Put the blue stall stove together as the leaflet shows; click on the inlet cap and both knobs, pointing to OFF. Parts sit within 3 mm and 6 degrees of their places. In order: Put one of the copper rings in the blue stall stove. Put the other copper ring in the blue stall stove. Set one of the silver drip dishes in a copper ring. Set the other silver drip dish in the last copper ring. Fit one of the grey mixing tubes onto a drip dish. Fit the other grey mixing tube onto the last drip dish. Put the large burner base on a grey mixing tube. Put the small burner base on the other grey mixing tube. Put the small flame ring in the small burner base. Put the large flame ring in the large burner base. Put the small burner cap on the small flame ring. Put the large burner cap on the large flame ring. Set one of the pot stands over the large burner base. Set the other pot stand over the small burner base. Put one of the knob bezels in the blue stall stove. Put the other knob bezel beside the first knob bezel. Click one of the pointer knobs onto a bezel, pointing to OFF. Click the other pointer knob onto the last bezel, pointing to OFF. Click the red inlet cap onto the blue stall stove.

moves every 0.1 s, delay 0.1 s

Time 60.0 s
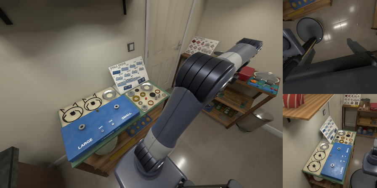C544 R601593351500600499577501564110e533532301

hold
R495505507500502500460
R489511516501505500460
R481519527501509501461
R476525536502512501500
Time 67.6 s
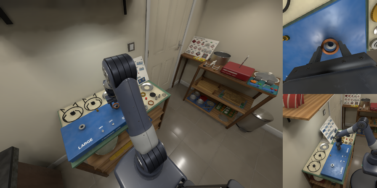C545 R445657376500600500581500558056e479541323

hold
R501501501
R502503502
R502504502
R501505501
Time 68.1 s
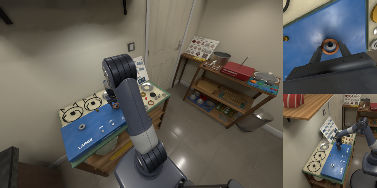C545 R445658376500600500582500558056e479542324

R501505500
R501505500
R501504500
R500505499
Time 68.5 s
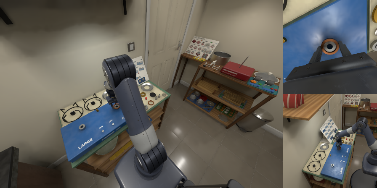C545 R445661376500600500582500558056e478543325

R500505499
R501505499
R501504500
R501504500
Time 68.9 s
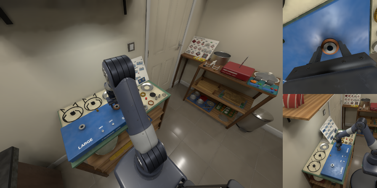C545 R445663376500600500582500558056e478544327

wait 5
R501500500
hold
hold
R501499500
hold
hold
hold
R501499499500500500512
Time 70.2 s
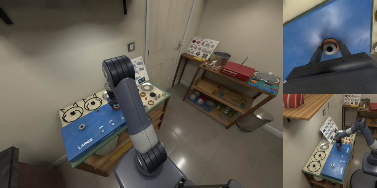C545 R446664376500600500582500558056e477544327

hold
hold
R500500500
R500497500
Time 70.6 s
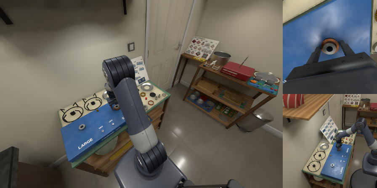C545 R446664376500600500582500558068e477544327

R501488500
R504480501500501500500
R511477503500502500500
R521479507500503500500
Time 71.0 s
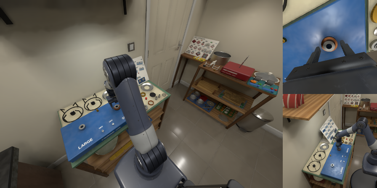C545 R448657377500600500582500557068e481541324

R535487512500506500500
R547494516500508500500
R552501517500509500500
R555505519500510500500
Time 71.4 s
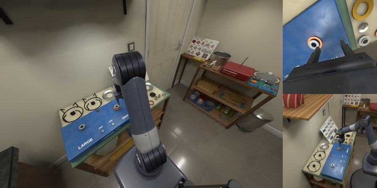C545 R466654384500600500588500547068e490539325

R556508519500511499500
R556510519500510499500
R555512519500510500500
R556515519500510500500
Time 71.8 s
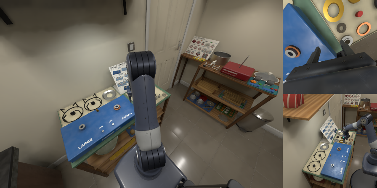C545 R490658392500600499594501533068e499541331

R554517519500509499500
R551520517500509499500
R549521517501509499500
R542517514501508499500
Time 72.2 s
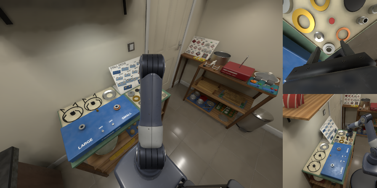C545 R512667400500600499598500519068e510548340

R530512510500505499500
R518508506500503500500
R507503502
hold
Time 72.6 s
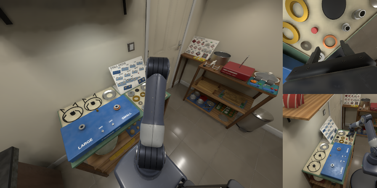C545 R521671403500600499599501514068e514552344

hold
hold
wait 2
R499499500
hold
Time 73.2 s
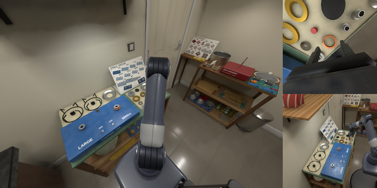C545 R521670403500600499599500514068e514551344

hold
hold
R500510498
R499520498
R499523498
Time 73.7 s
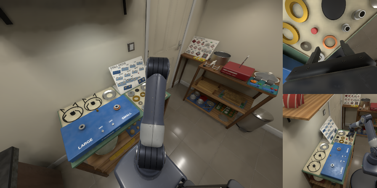C545 R521673403500600499599500514068e514553346

R500520499
R500512499
hold
hold
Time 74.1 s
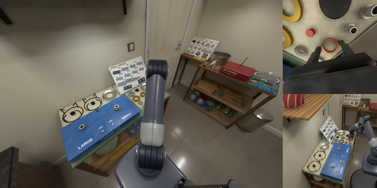C545 R521680402500600499599500514068e514556349

hold
R500499499500500500477
hold
hold
hold
